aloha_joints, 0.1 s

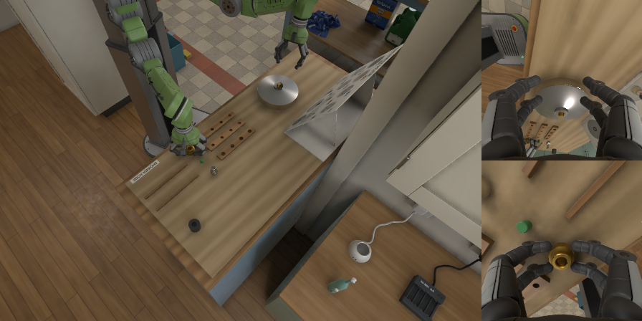R joints 37 -38 81 60 134 129 -108, 358 -404 890, 0 0 -100, -91 -43 0, 25, tips 19 -21 130, 18 20 130, -18 21 131, -18 -21 130. L joints -2 8 52 56 132 152 -55, 557 113 976, 0 -25 -97, 100 0 0, 65, tips 18 40 147, 18 -41 147, -18 -41 147, -18 40 146. Torso joints 754. Base. Camera 747 -858 1835, -18 46 -87, 92 40 2
[-0.041, 0.138, 0.899, 0.985, 2.310, 2.662, -0.955, 0.52, 0.018, 0.040, 0.147, 0.018, -0.041, 0.147, -0.018, -0.041, 0.147, -0.018, 0.040, 0.146, 0.641, -0.659, 1.410, 1.046, 2.334, 2.253, -1.890, 0.20, 0.019, -0.021, 0.130, 0.018, 0.020, 0.130, -0.018, 0.021, 0.131, -0.018, -0.021, 0.130, 0.754, 0.000, 0.000, 0.000]

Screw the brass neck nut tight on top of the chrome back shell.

[-0.029, 0.130, 0.860, 1.003, 2.465, 2.565, -0.866, 0.41, 0.018, 0.037, 0.147, 0.018, -0.029, 0.147, -0.018, -0.029, 0.147, -0.018, 0.028, 0.146, 0.641, -0.656, 1.391, 1.064, 2.334, 2.254, -1.890, 0.15, 0.019, -0.019, 0.130, 0.018, 0.015, 0.130, -0.018, 0.016, 0.131, -0.018, -0.016, 0.130, 0.755, 0.000, 0.000, 0.000]
